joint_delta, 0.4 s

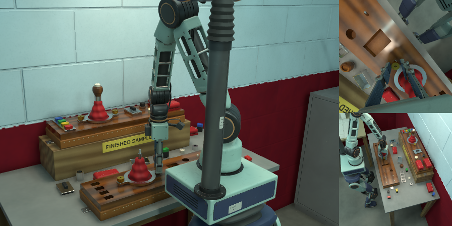R joints -45 21 -39 142 31 25 96, 320 43 95, -1 -1 -100, -89 45 0, 33. Torso joints 398. Base. Camera -784 778 751, 77 -55 -32, -57 -82 3

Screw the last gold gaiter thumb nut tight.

R622472634500379479085500 B500500500
